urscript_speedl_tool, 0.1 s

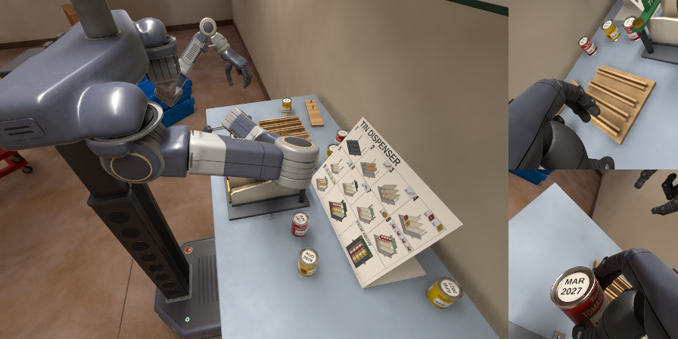R -80 588 794, 13 96 23, -12 -22 97, 47, tips 15 15 124, 23 77 126, 7 77 125, -10 42 56, -22 41 51. L -94 476 1035, 0 100 0, -94 0 34, 52, tips 15 -13 124, 24 -80 125, 6 -80 125, -10 -40 66, -21 -39 60. Base. Camera 720, -4 69 72, 100 5 0

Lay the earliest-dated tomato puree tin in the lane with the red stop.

speedl(in_tool([-0.003, -0.055, -0.041, -0.05, -0.08, -0.73]), a=5) # right
rq_move(168) # right
set_thumb([0.000, 0.000, 0.000]) # right
set_index([0.000, 0.000, 0.000]) # right
set_middle([0.000, 0.000, 0.000]) # right
set_ring([0.000, 0.000, 0.000]) # right
set_little([0.000, 0.000, 0.000]) # right
speedl(in_tool([0.000, 0.000, 0.000, 0.00, 0.00, 0.00]), a=5) # left
rq_move(117) # left
set_thumb([0.000, 0.000, 0.000]) # left
set_index([0.000, 0.000, 0.000]) # left
set_middle([0.000, 0.000, 0.000]) # left
set_ring([0.000, 0.000, 0.000]) # left
set_little([0.000, 0.000, 0.000]) # left
set_base([0.000, 0.000, 0.00])
